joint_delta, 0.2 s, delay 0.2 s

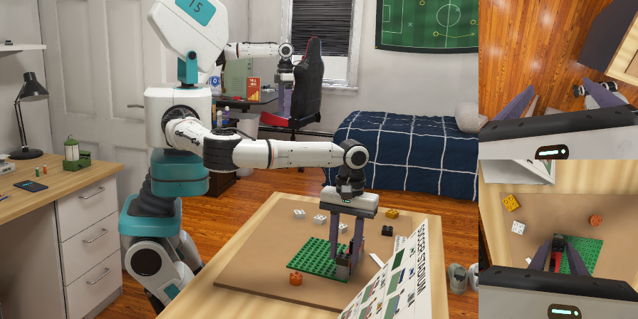R joints 99 75 -101 78 -87 88 -53, 451 -537 77, 0 0 -100, -83 55 0, 42. L joints -34 132 37 79 124 -92 15, 478 402 268, 0 0 -100, 0 -100 0, 128. Torso joints 309. Base. Camera 86 -1510 610, 10 96 -28, 99 -10 1

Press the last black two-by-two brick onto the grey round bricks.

R514500510499499523510504 L500500500501500501500500
